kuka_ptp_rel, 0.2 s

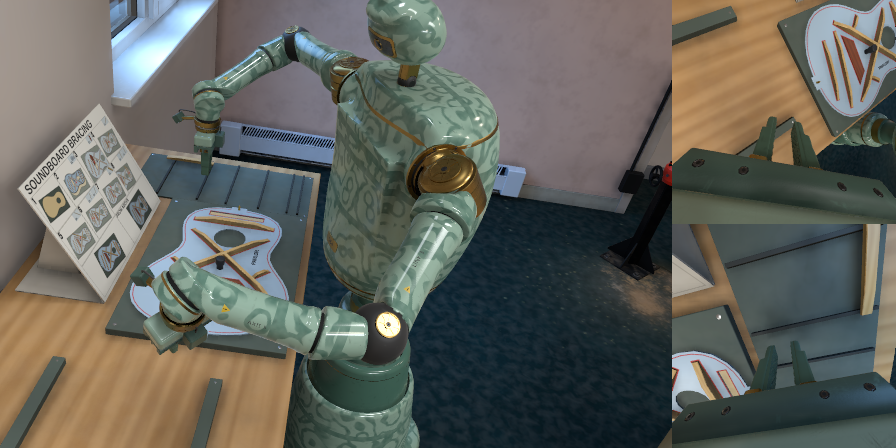R joints 82 87 -103 108 -120 78 24, 341 -475 71, -1 1 -100, -39 -92 -1, 20. L joints 62 44 -47 80 126 -115 1, 524 263 168, -4 -43 -90, -90 -38 23, 22. Torso joints 385. Base. Camera 647 1027 940, -37 -75 -55, -93 34 15

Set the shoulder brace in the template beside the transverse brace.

R: PTP_REL {A1 -0.76, A2 -0.06, A3 1.37, A4 -10.60, A5 5.13, A6 -0.57, A7 -11.38}
